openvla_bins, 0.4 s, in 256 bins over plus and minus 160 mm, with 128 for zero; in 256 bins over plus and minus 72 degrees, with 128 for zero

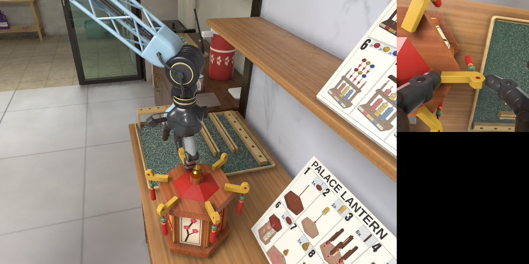R -43 64 853, -5 79 61, -35 -58 73, 62, tips 0 -44 175, 30 98 175, 0 42 178, -30 95 176. Base. Camera 1533, 3 -82 -57

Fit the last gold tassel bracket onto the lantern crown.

128 123 124 128 128 128 137 128 119 128 128 145 117 128 133 128 128 146 117 128 128 128
